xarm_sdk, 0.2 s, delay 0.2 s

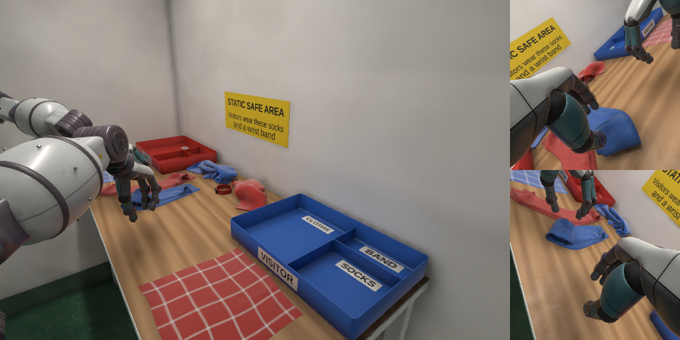R 513 -136 91, 0 0 -100, 75 66 0, 44, tips 21 26 153, 30 90 155, 6 90 154. L 542 95 96, 22 -15 -96, -81 53 -27, 47, tips 21 -25 153, 30 -92 154, 6 -92 154. Base. Camera 382 -884 477, 54 76 -36, 82 -57 1
right.set_servo_cartesian([512.7, -136.0, 90.6, -179.9, -0.1, 131.4])
right.set_gripper_position(315)
right.move_thumb(21.4, 25.7, 153.3)
right.move_index(29.8, 90.1, 154.8)
right.move_middle(5.9, 90.3, 154.3)
left.set_servo_cartesian([541.6, 95.1, 96.1, -164.5, 0.0, -123.2])
left.set_gripper_position(335)
left.move_thumb(21.0, -24.5, 153.2)
left.move_index(29.7, -91.8, 154.3)
left.move_middle(6.1, -91.9, 154.1)
base.move(0.0, 0.0, 0.0)

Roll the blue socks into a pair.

right.set_servo_cartesian([512.6, -136.0, 90.6, -179.9, -0.1, 131.4])
right.set_gripper_position(316)
right.move_thumb(21.5, 25.3, 153.3)
right.move_index(30.1, 90.4, 154.3)
left.set_servo_cartesian([528.3, 95.9, 68.8, -164.2, -0.3, -125.8])
left.set_gripper_position(295)
left.move_thumb(21.5, -28.0, 153.2)
left.move_index(29.7, -89.1, 154.5)
left.move_middle(6.1, -90.4, 154.1)
base.move(-0.1, -0.1, 0.0)
